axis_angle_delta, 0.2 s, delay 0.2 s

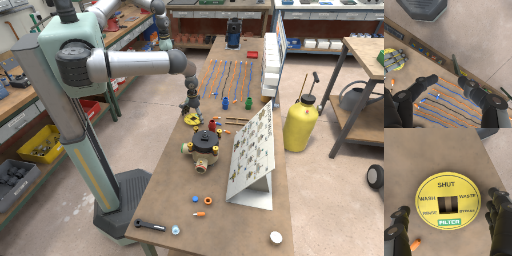R 531 28 33, 0 -1 -100, -47 88 -1, 126, tips 0 -75 145, 23 73 147, 0 73 147, -23 73 146. L 455 303 285, 0 1 -100, -1 100 1, 32, tips 0 26 145, 23 -103 129, 0 -24 147, -23 -100 131. Base. Camera 270 -1000 857, 18 74 -65, 96 -27 -5

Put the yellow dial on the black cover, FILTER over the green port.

right position: 0.0 0.0 -0.9; rotation: 0.26 -0.97 -0.03 0.1; thumb: 0.0 0.1 0.0; index: 0.0 -0.2 0.0; middle: 0.0 -0.1 0.0; ring: 0.0 -0.2 0.0
left position: 0.0 0.0 0.0; rotation: 0.93 -0.37 -0.09 0.1; gripper: 3.2; thumb: 0.0 0.0 0.0; index: 0.0 0.0 0.0; middle: 0.0 0.0 0.0; ring: 0.0 -0.3 -0.3
base: 0.0 0.0 0.0
